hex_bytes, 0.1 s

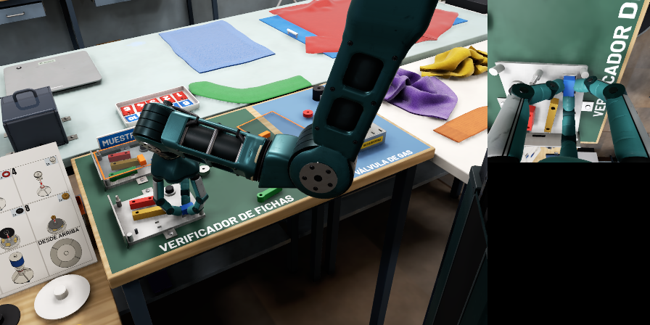R -156 574 663, 1 100 1, -1 1 -100, 13, tips 0 -14 151, 13 8 150, -13 7 151. Base. Camera 1479, -4 58 81, 100 6 0

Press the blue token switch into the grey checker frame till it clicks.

80080080D800800800E7F800800800800800800800800800800800800
